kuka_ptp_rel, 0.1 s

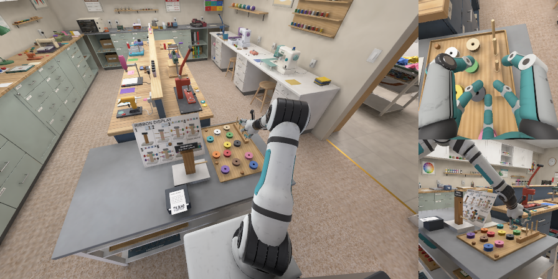R joints 33 46 90 -109 -26 -125, 725 -312 133, 67 5 -74, -63 -48 -61, 61, tips 0 -53 147, 50 -17 147, 10 15 147, -26 36 147, -18 -6 147. Torso joints 675. Base. Camera 20 162 844, 67 -20 -71, -28 -96 0

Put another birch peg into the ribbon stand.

PTP_REL {A1 0.13, A2 0.90, A3 -0.89, A4 1.37, A5 0.34, A6 -3.10}
GRIP(60.7)
